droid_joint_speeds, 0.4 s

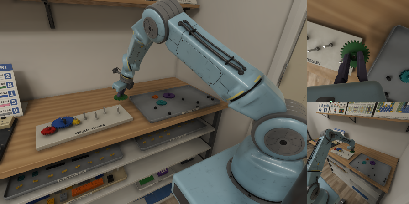R joints -29 52 -26 82 40 41 114, 707 193 106, 33 22 -92, 56 -83 1, 18. Torso joints 523. Camera -67 413 455, 79 -42 -45, -47 -88 1

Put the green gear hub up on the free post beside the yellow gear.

[-0.35, 0.05, 0.01, -0.13, -0.11, 0.06, 0.11, 1.00, 0.000]
